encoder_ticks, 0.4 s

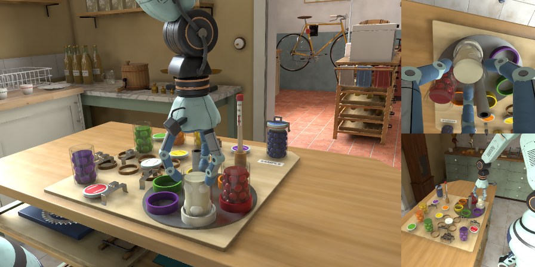R joints 29 18 124 4 35 -103, 344 -195 109, 0 0 -100, 34 94 0, 51, tips 0 -35 146, 30 18 146, -27 16 146. Torso joints 318. Base. Camera -143 -511 366, 81 51 -30, 52 -85 -4
2383,2248,3454,2090,2448,880,51,0,-35,146,30,18,146,-27,16,146,318,0,0,2048

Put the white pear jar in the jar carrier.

2382,2260,3460,2091,2429,883,36,0,-23,143,15,6,140,-13,7,141,318,0,0,2048
